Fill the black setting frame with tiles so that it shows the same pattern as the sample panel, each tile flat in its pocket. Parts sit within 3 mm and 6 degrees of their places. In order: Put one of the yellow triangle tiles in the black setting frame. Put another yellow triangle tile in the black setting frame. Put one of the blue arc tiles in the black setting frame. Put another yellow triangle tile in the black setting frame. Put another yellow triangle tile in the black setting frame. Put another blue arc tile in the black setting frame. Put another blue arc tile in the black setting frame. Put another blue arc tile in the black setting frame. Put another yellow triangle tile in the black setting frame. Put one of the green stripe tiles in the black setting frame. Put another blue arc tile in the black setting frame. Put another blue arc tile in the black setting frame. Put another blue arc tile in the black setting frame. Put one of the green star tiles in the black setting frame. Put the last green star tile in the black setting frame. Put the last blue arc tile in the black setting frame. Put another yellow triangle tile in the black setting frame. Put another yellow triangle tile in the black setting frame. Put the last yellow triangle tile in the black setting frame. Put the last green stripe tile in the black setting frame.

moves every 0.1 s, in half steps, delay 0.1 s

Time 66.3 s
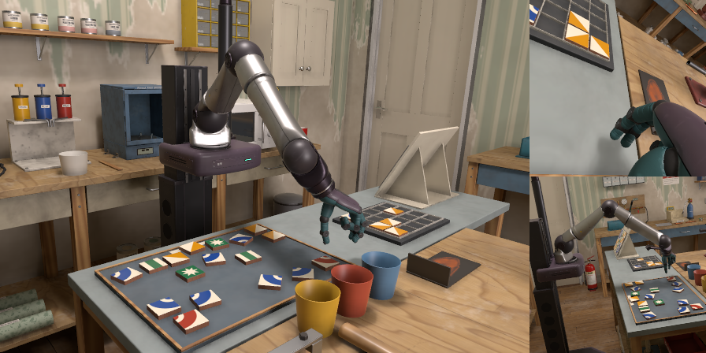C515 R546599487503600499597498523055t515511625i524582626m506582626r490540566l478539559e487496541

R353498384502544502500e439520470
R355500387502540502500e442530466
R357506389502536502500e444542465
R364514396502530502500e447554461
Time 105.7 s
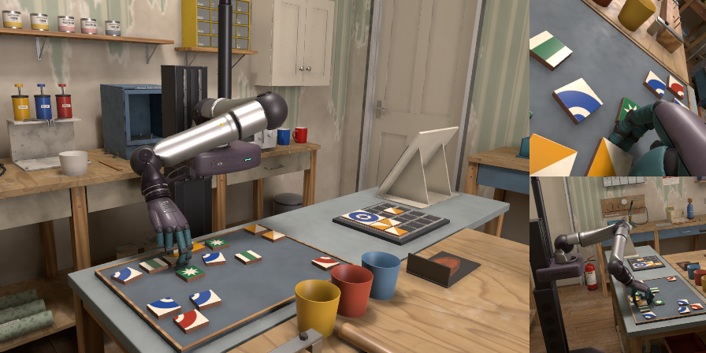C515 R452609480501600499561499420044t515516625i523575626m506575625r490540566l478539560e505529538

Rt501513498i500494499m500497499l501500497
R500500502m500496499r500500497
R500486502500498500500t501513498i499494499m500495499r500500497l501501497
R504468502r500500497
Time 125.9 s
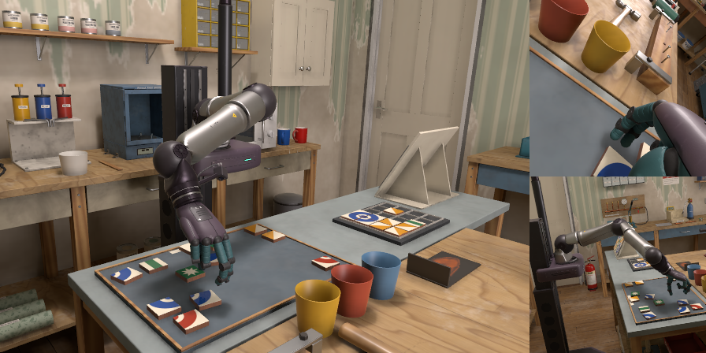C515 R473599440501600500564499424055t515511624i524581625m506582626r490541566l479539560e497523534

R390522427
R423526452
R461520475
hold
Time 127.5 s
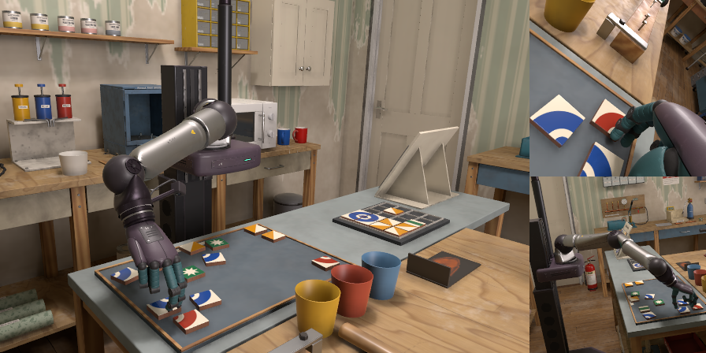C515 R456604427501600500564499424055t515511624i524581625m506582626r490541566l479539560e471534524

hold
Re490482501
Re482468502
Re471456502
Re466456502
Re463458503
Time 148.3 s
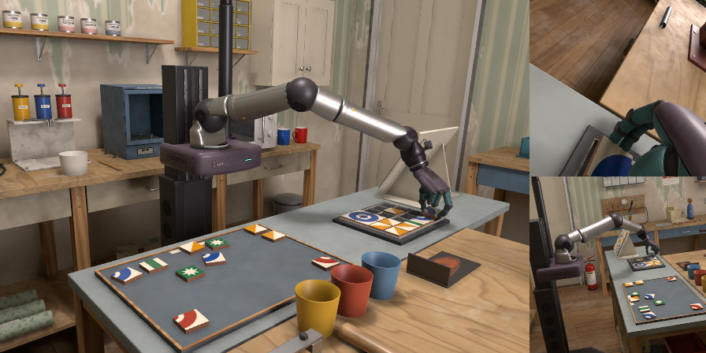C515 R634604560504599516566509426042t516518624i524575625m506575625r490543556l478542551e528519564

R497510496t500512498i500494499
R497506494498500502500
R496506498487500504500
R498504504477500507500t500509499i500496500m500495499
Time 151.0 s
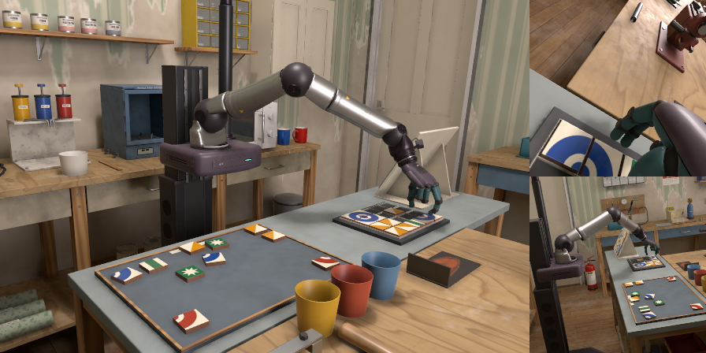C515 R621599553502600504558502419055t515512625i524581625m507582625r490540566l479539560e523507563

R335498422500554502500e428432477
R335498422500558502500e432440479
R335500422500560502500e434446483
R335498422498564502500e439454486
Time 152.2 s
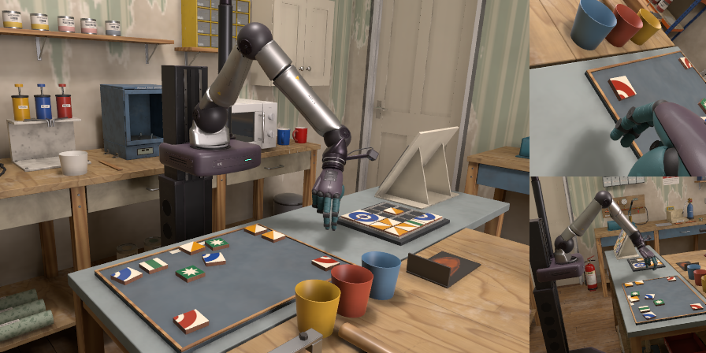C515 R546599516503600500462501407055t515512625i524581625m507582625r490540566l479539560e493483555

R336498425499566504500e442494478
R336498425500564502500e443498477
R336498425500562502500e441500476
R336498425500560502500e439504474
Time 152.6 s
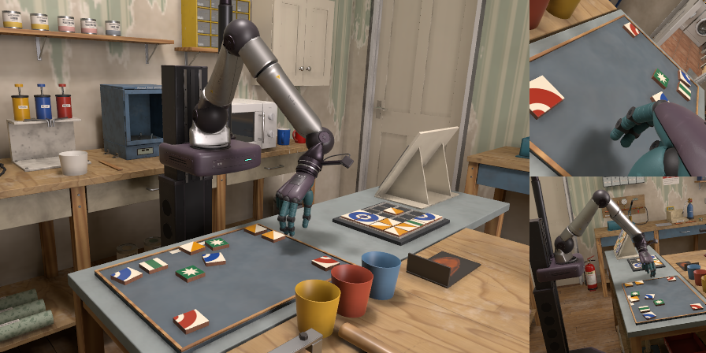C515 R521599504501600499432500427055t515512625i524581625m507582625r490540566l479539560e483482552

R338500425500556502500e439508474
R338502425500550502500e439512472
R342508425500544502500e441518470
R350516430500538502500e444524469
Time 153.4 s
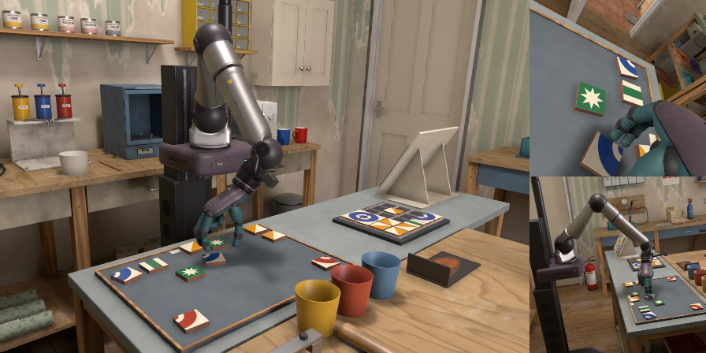C515 R476602482500600499406500467055t515512625i524581625m507582625r490540566l479539560e466486543

hold
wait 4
R502500502
hold
hold
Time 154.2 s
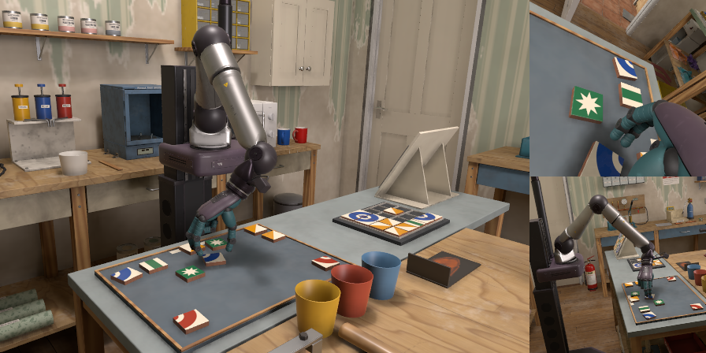C515 R474604481499600499405499469055t515512625i524581625m507582625r490540566l479539560e466487542

hold
R498512502
R498524502500498500500t500501500i500499500m500499500
R498530502
R498528502t500505500i500495500m500495500
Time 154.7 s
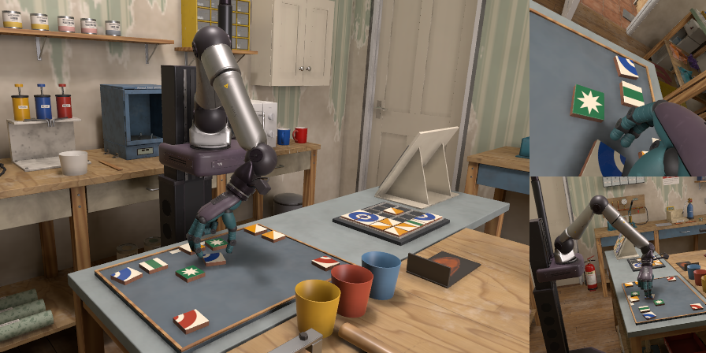C515 R474605481499600499405499469054t515512625i524581625m507582625r490540566l479539560e466488541

Ri500495500m500495500
R498510502t499504500i500495500m500495500
Rt499504500i500495500m500495500
Rt500500499i500499500m500499500
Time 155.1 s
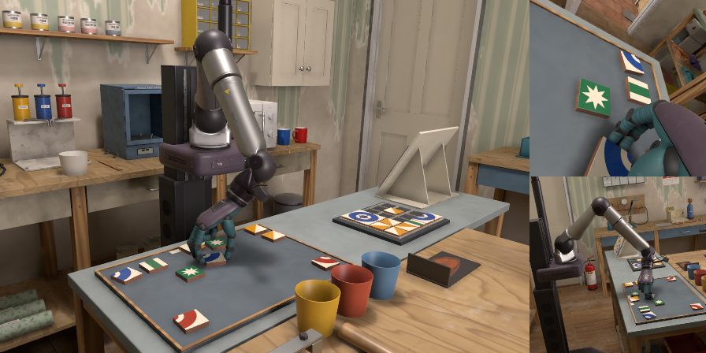C515 R473609481499600499405499468045t515516625i524576625m507576626r490540566l479539560e467490540

Rt500505499i500499499m500498499l500500499
Rt501510499i500497500m500497499r500500497l500500498
Rt501513499i499496500m500496499l501500497
R499498504r500500497
R498484504t501513498i499494499m500493499r500500497l501501497
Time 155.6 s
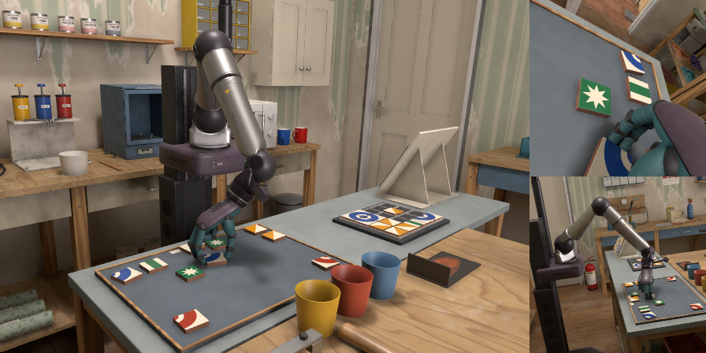C515 R474609481500600499405499468043t515517624i524575626m507575625r490540563l479539557e467490540

R501468504i500493499r500500497
R521450513500492502500r500500497l500500498
R547444528500482502500m499493498r500500497l500500498e506460533
R583452547502464502500e519458537
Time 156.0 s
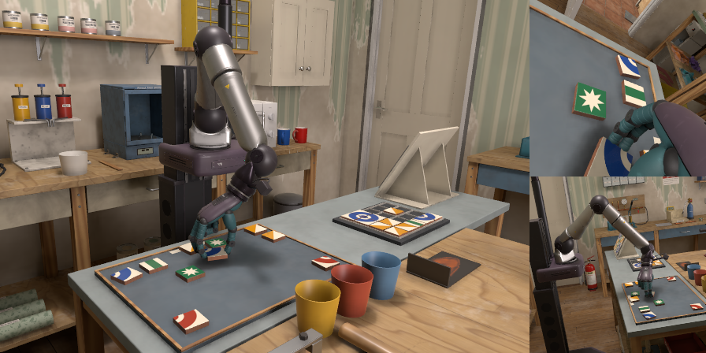C515 R475604481499600499406499467042t515517624i524575626m507575626r490540560l479539554e467488542

R609468562502448502500r500501498l500501498e531462538
R622482570501436504500e540466537
R624492572501430504500e542472536
R618496568501426504500r499501499l500501499e538478533
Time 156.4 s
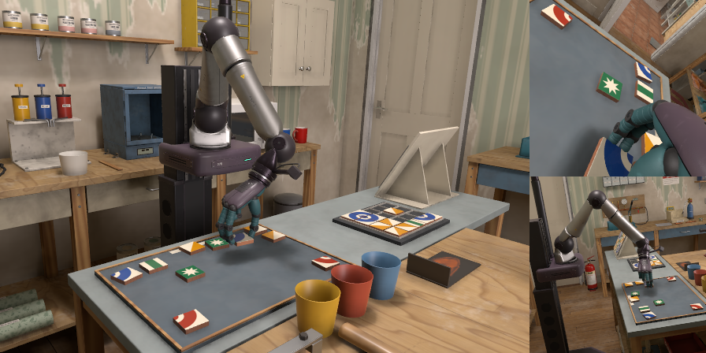C515 R491599491498600500418498443042t515517624i524575626m506575625r491541558l479540552e471481548

R613498565500426502500e534480531
R605498562500426502500e529484528
R599498559500426502500r500501499l500501499e527484526
R596500557499426504500e524488521
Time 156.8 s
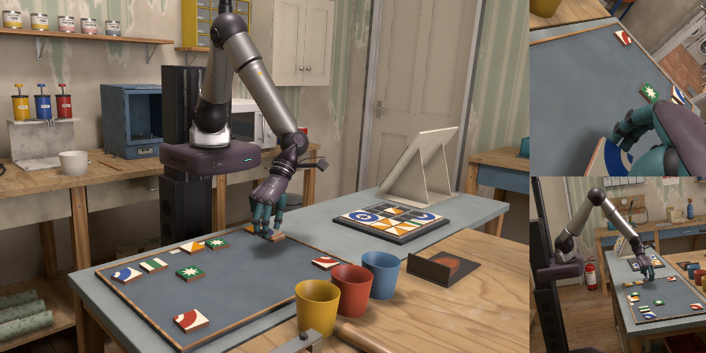C515 R508599500496600498447496415042t515517624i524575626m506575625r490541557l478541551e476478553

R594500554499426504500e522490519
R592500554500426502500e518492516
R588498552500426502500e514492514
R586498551498426502500e513494512
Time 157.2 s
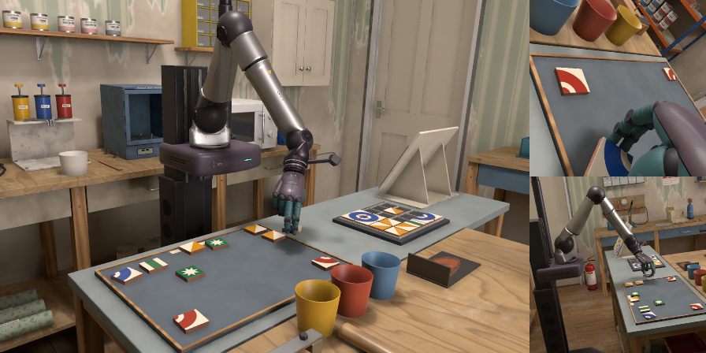C515 R523599509495600496484496401042t515517624i524575626m506575625r490542556l478542551e480476556

R584498549498426502500e511496509
R584498551498426502500e509500505
R582498549498428502500
R580498549496428501500
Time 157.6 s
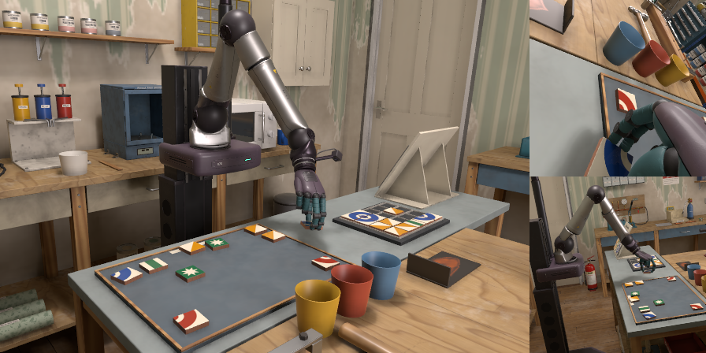C515 R537599516495600493524495403042t515517624i524575626m506575625r490542556l478542551e482475558

R580498549496426501500
R580498549496426499500
R582498549498426500500
R582500549498426500500
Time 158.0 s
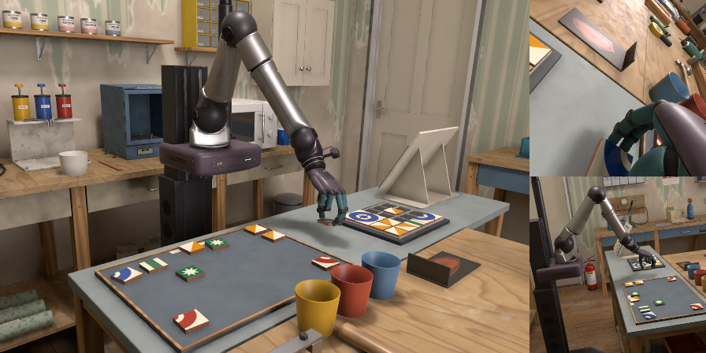C515 R550599524498599490560493420042t515517624i524574626m506575625r490542556l478542551e483476557

R580500549496426499500
R582498549496426499500
R582498549496426498500
R584498549496426498500
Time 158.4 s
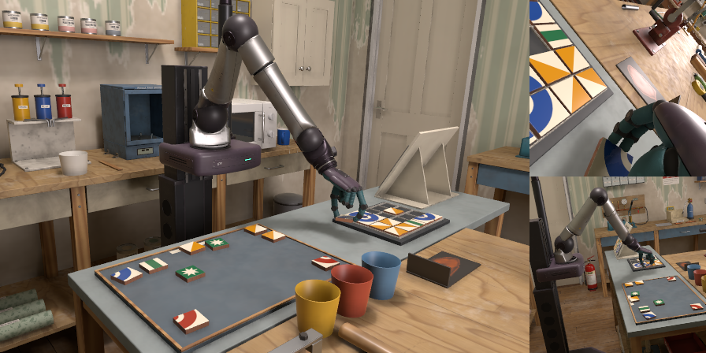C515 R563599531502599488586492450042t515517624i524574626m506575625r490542556l478542551e484479555

R586498551496426498500
R588498552496428498500
R592498554498428498500
R596498555498428498500e560532504
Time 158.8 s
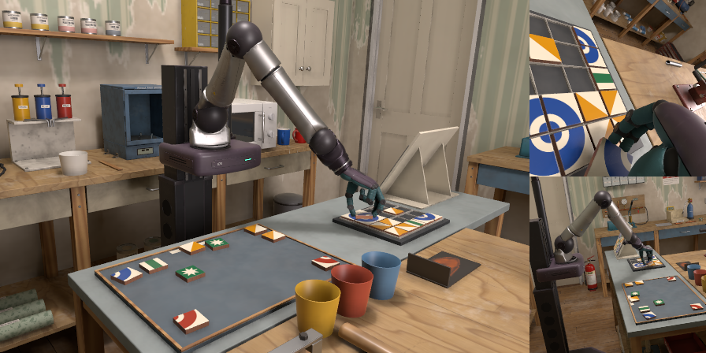C515 R577599539507599488599491488042t515517624i524574626m506575625r490542556l478542551e487483551

R600498557498426498500e573534513
R606496558499426496500e587536525
R613498563499426496500e599544533
R622500568499428496500e613554547
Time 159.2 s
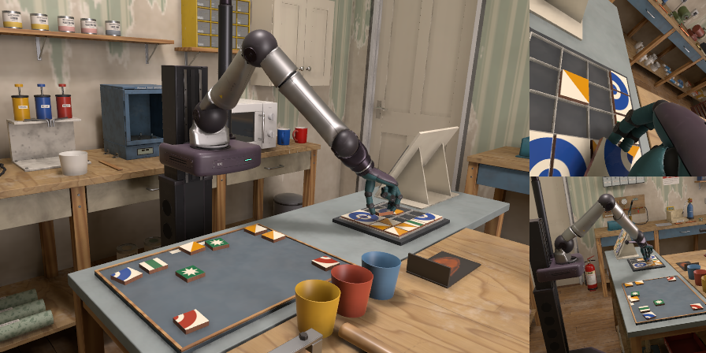C515 R593599548512599491596491527042t515517624i524574626m506575625r490542556l478542551e497488553

R628506573499430496500e618568551
R611512565499442496500e607570550
R586516551499458496500e585564543
R551512531498476498500
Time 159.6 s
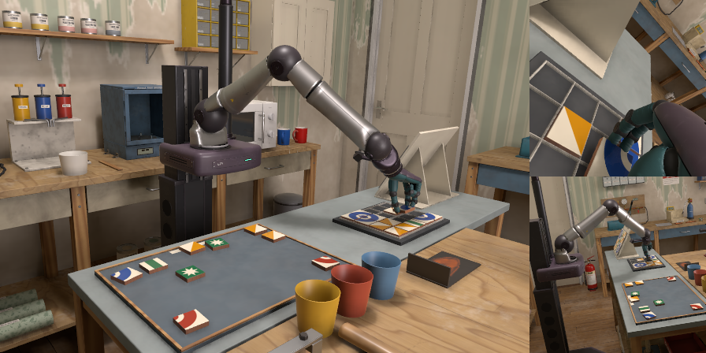C515 R613601559516599495580489559042t515517624i524574626m506575625r490542556l478542551e515497560

R524506517
hold
hold
hold
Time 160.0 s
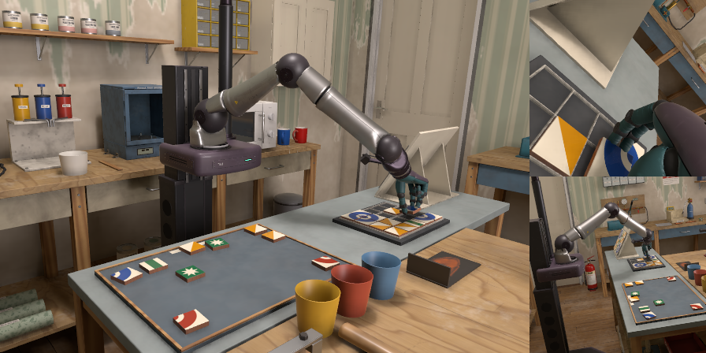C515 R617602562517598496575489565042t515517624i524574626m506575625r490542556l478542551e521502564

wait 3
R496496498
hold
hold
R496498499
hold
hold
R494500503502498498500i499493499m501494499r500501500
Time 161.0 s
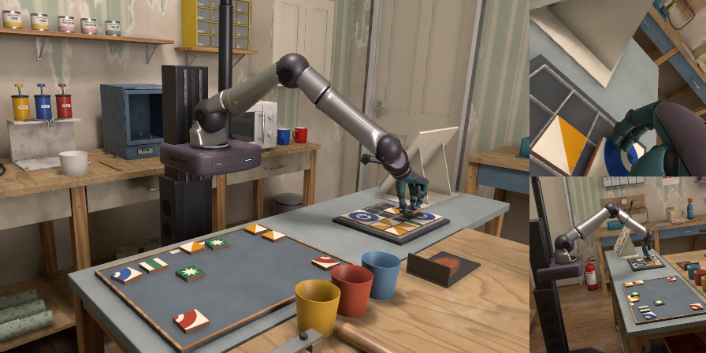C515 R617602562518598496575489565042t515517624i524574626m506575625r490542556l478542551e521502564

R491502505
R491510505
R494516503
R496518503
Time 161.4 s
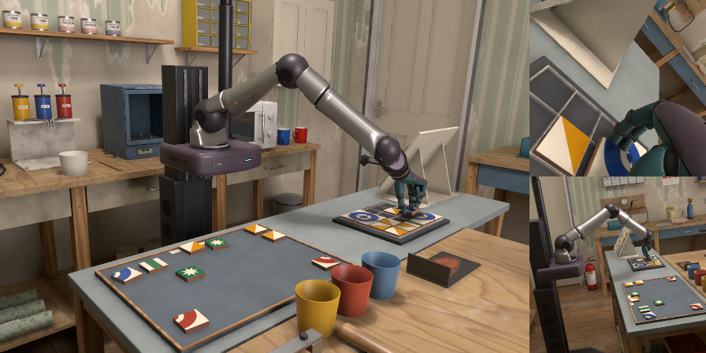C515 R617603562518598497575488566042t515517624i524574626m507575626r490543556l478542551e521503563

R496514501
R494508501
R492504501502500502500
R496504499504500513500
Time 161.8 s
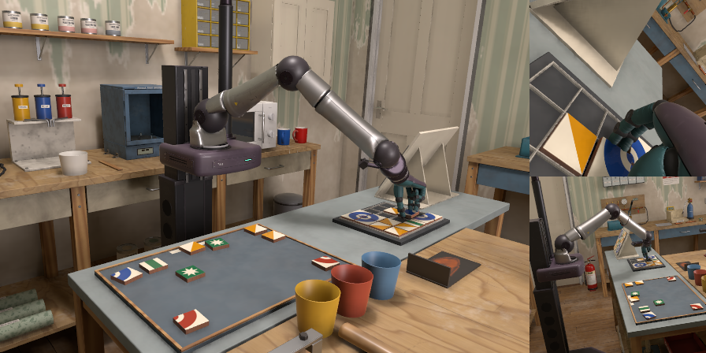C515 R616606563518598497575488566042t515517624i524574626m507575626r490543556l478542551e521504563

R500504498507500523500t500509499i499495499m499495499
R502502498505498523500t500503500i500498500m500498500
R500500500t500499500i500501500m500501500
Rt500497500i500503500m501503500
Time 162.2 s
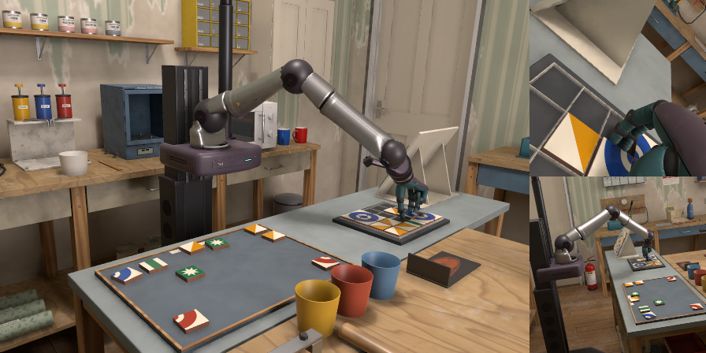C515 R616607563508600500575494566044t515516625i524575626m507575626r490543556l478542551e524506566

Rt500495500i500505500m500505500
Rt500494500i500507500m500507500r500500503l500498504
Rt500497500i500504500m499504500r500499504l500499503
Rr500498507l501498506
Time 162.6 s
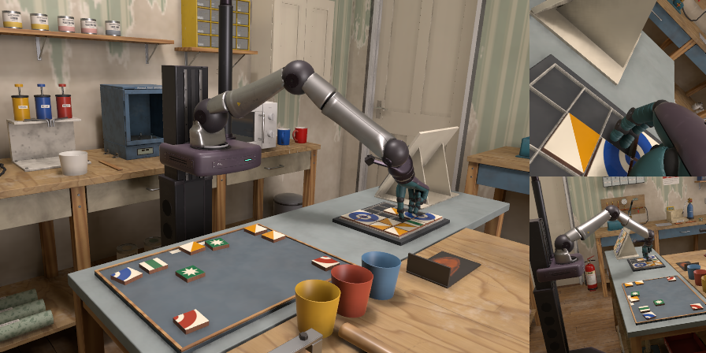C515 R616607563506600500575495566056t515511624i524582626m507582626r490543558l478541553e526507567

Rt500501500l500500503
Rr500500503l500500503
Rm500500499r500500502l500500502
Rr500500502
hold
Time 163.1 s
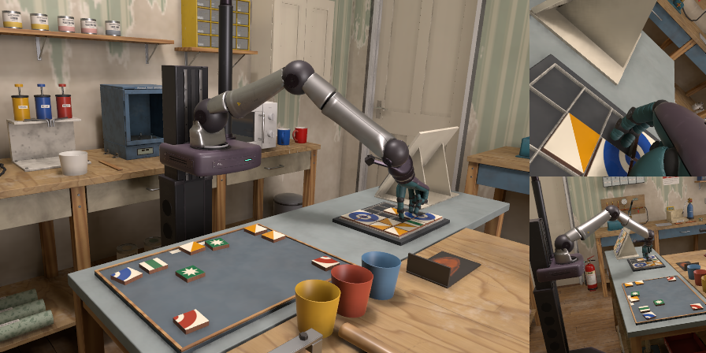C515 R616607563506600500575495566055t515512624i524582626m506582625r490541565l478540558e526507567

Rr500499501l501500501
Rr500499501
R498496500l500499501
R496482499l500499501
R490466497500502500500e496476514
R460456479500506500500e477452505
R427454456500514500500
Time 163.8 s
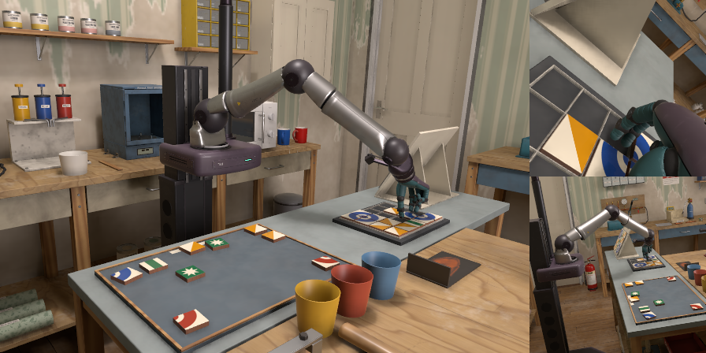C515 R616605562506600500575495566055t515512624i524582626m506582625r490540566l479539560e525506568

R388466429500522500500
R364480414502528500500
R351492406502534502500e407434458
R347496406502538502500e405442458
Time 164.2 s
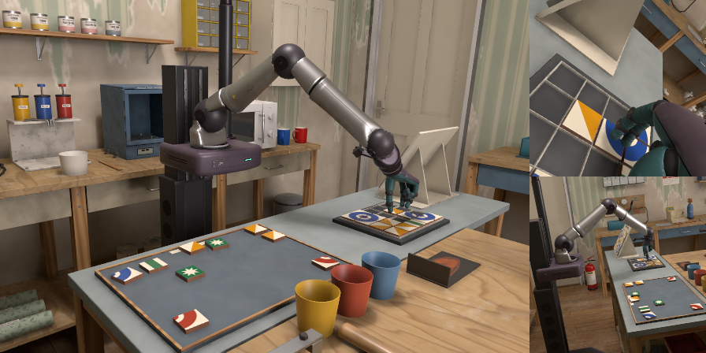C515 R603599553507600500581495558055t515512624i524582626m506582625r490540566l479539560e516494565

R345498406500542502500e402446461
R345498406500544502500e403452467
R343498405500546502500e405458472
R343500403502548502500e408464476
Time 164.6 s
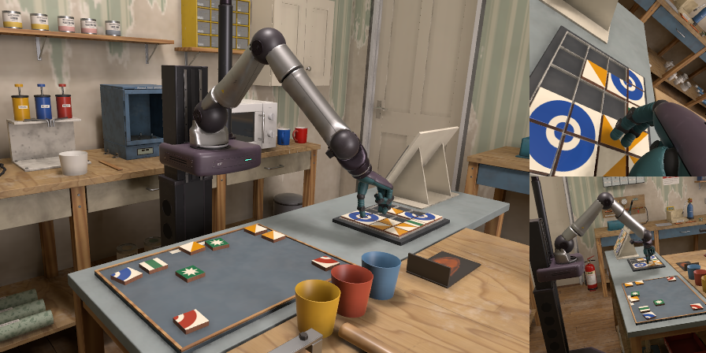C515 R579599538506600499592495539055t515512624i524582626m506582625r490540566l479539560e501485559

R343500405502550502500e412468481
R345500406502552502500e415472483
R345498404500554502500e417476487
R345498404502556502500e421480490
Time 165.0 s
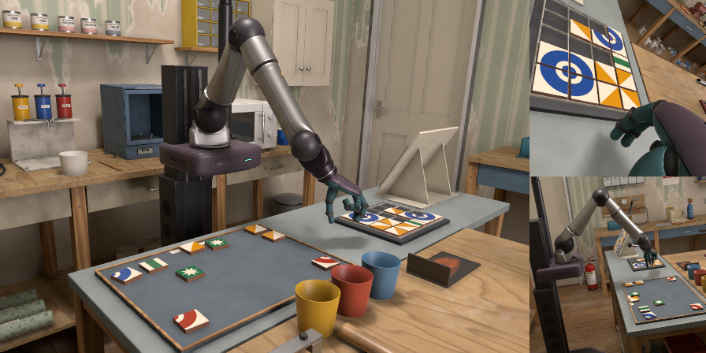C515 R555599523505600498599496514055t515512624i524582626m506582625r490540566l479539560e487480555

R343498403502556502500e427484491
R345500406502554502500e433490491
R345500406502554502500e439494490
R345498404502554502500e443498491
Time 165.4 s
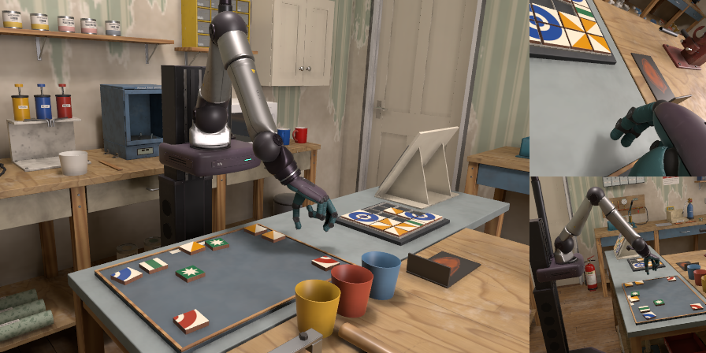C515 R531599507503600498599497484055t515512624i524582626m506582625r490540566l479539560e474477553

R345498404502552502500
R345498404500550502500
R345500406500548500500
R345500406500546500500e458516479
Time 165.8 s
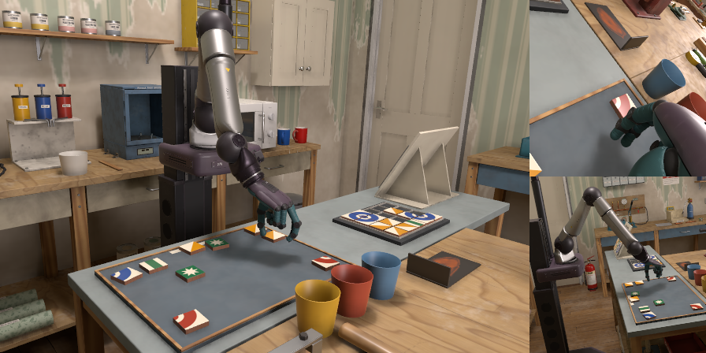C515 R508599492502600498590498457055t515512624i524582626m506582625r490540566l479539560e466477551

R345498406502542500500e459522475
R347500406502538500500e461528471
R349506406502534502500e462538463
R358514413500530502500
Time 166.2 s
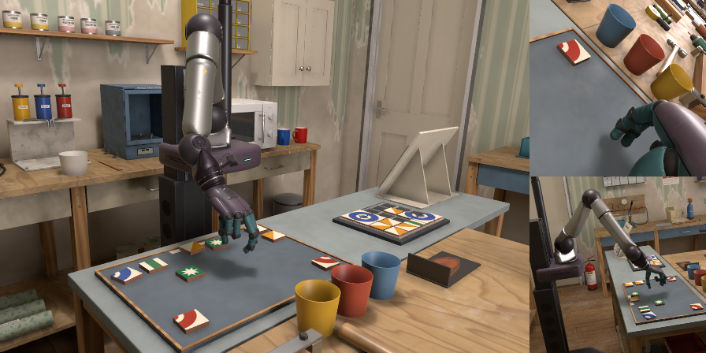C515 R484599476501600499577498437055t515512624i524582626m506582625r490540566l479539560e460480548

R386522431500524502500
R421528454
R457522476500508500500
hold
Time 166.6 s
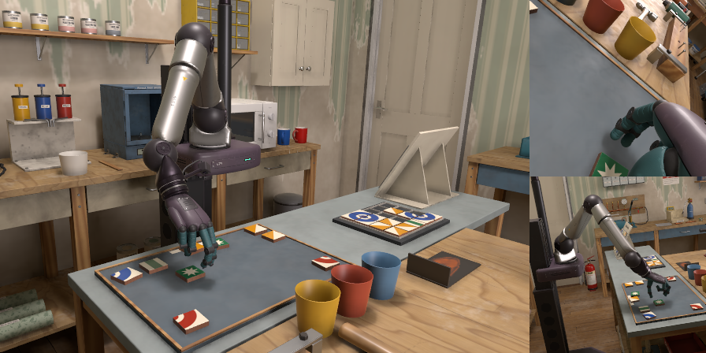C515 R465602464501600499568499426055t515512624i524582626m506582625r490540566l479539560e455487542

hold
hold
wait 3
R502498502
R504498502
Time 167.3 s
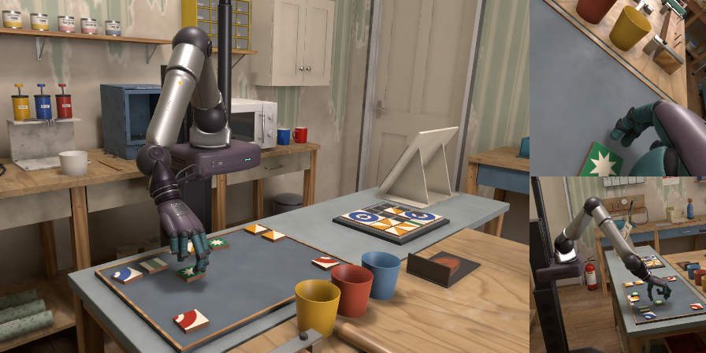C515 R462604462501600499567499425055t515512624i524582626m506582625r490540566l479539560e454489540

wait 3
R499498504
hold
hold
R498510502
R498522502t500501500
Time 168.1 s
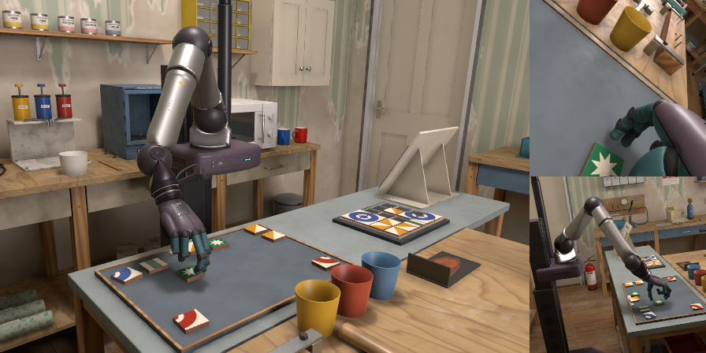C515 R463604462501600499567499425055t515512624i524582626m506582625r490540566l479539560e454489540

R498530502t500506500i500498500m500498500r500500499l500500499
R500528500t500505500i500496500m500495500r500501500l501500500
R500518502t500505500i500495500m500490500
R500510502t500504500i500495500m500495500
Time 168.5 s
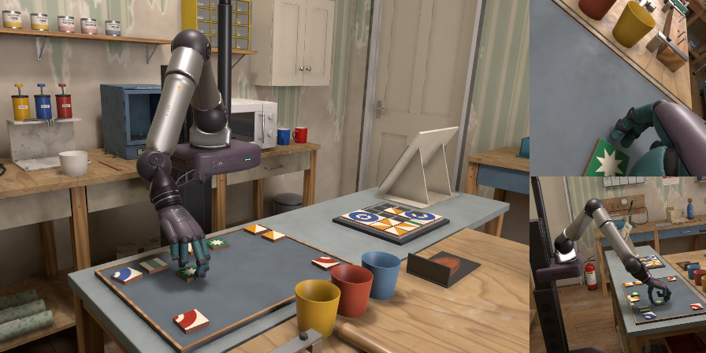C515 R462608462501600500567499425049t515516625i524580626m506580625r490540566l479539559e453491539

Rt500499500i500494500m500501500
Rt500502500i500499500m500499500
Rt500506499i500498499m500496499r500500498l500500498
Rt501512498i499496499m500494499r500500497l500500497
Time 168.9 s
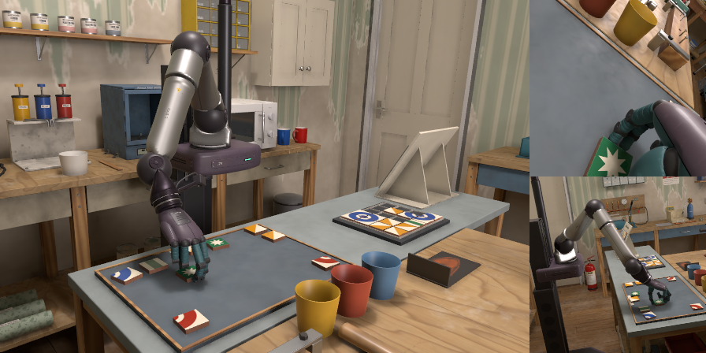C515 R462609462501600499567499425045t515516625i524576626m507576625r490541566l479539560e453492538

Ri499495499
R500498502t500512498i500494499m500494499r500500497l501500497
R502484502498500500500i500494499r500500497
R505466505l500500498
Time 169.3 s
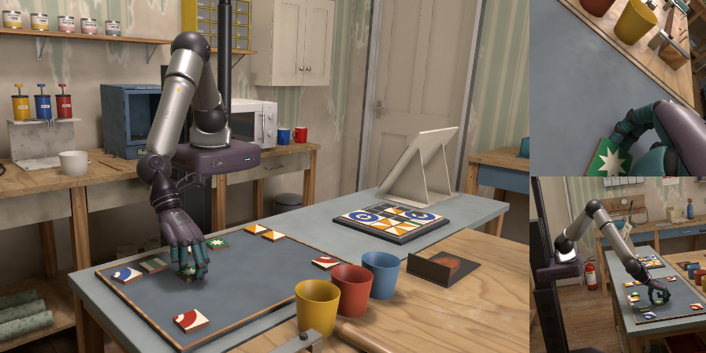C515 R462609462501600500567499425043t515518624i524575625m507575625r491541562l479539556e453492538

R522448517r499500497l500500498
R546442534
R586452555498500502500r500501497l500501498e530440548
R619466576
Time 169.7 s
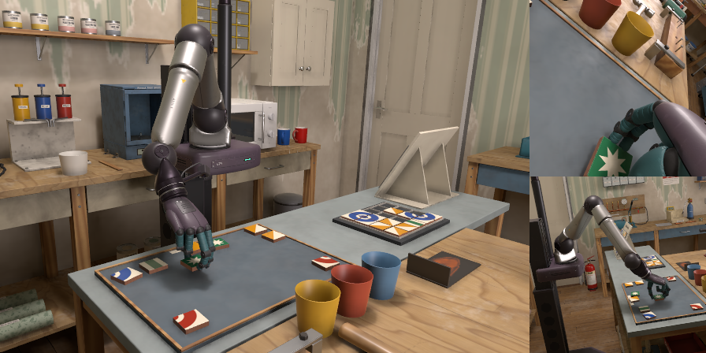C515 R466602465501600499567499425043t515518624i524575625m507575625r490540559l479539554e455487542

R644482591496500501500
R653490598r500501498l500501499
R653496598496500501500
R649498598496500501500
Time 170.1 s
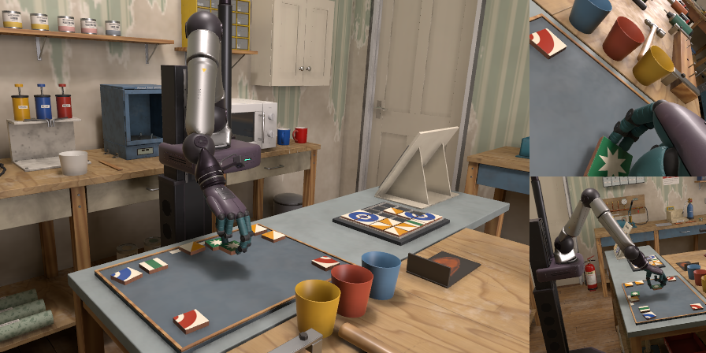C515 R488599478500600496566497425043t515518624i524575625m507575625r490542557l479541552e460478549

R647500597496500501500t501512498r499501499l500501499
R647502599496500501500
R651500600496500501500
R653500598494502501500
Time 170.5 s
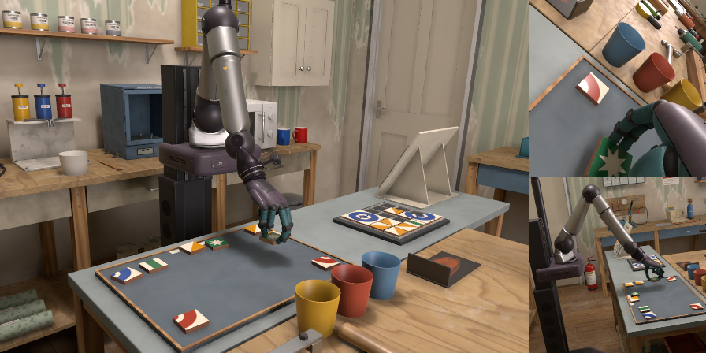C515 R511599493499600494567496426042t515518624i524575625m507575625r490543556l478542551e470474556

R655496598492502501500
R657496599492502501500
R658496601492502501500
R658496601
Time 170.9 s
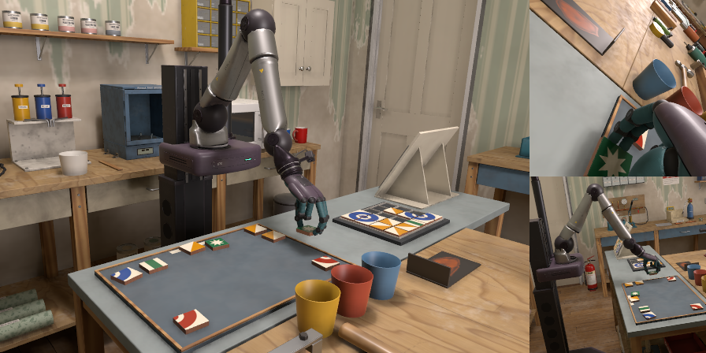C515 R535599508498600491566494425042t515518624i524575625m507575625r490543556l478542551e496473570

R660496601494500501500
R660498603494500501500
R660498603492500501500
R660498603
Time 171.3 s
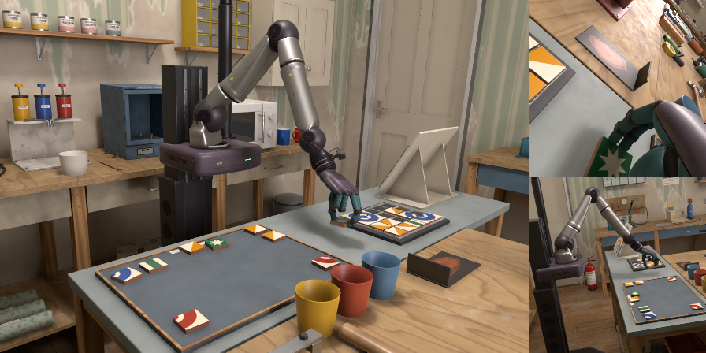C515 R560599523497599488565492425042t515518624i524575625m507575625r490543556l478542551e515477591

R660498603494500499500
R658498601494500499500
R656500601494500499500
R654504600494500499500e544586600
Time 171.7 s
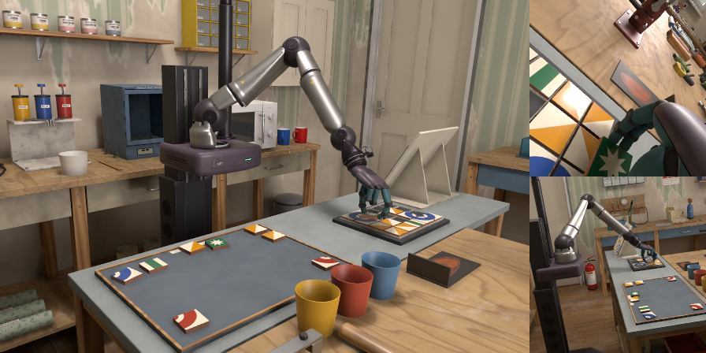C515 R585599539497599484565490425042t515518624i524575625m507575625r490543556l478542551e527487614

R634510588t502511498m499493498e537580575
R604516570e530570550
R565516545498500500500e520552531
R533510524
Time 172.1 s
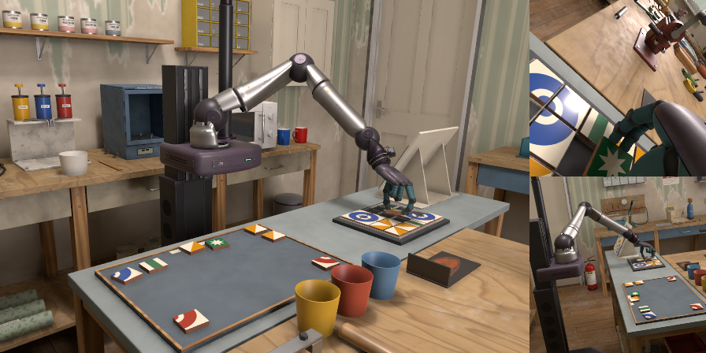C515 R605601552497598482565489425042t516518624i524575625m506575625r490543556l478542551e533500627

hold
Rt500512499
hold
hold
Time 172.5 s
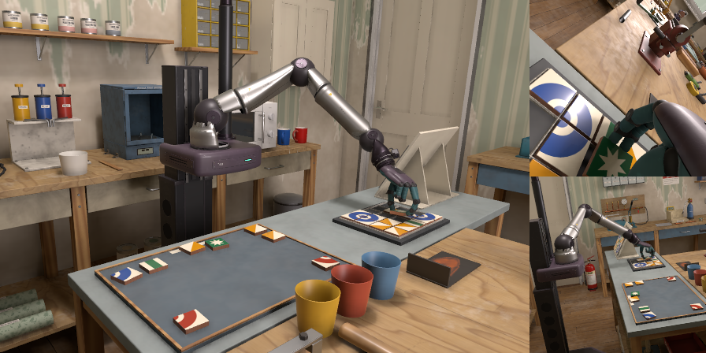C515 R608602554497598482565488425043t516517624i524575625m506575625r490543556l478542551e534503629

hold
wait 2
R494498497t499512498
hold
hold
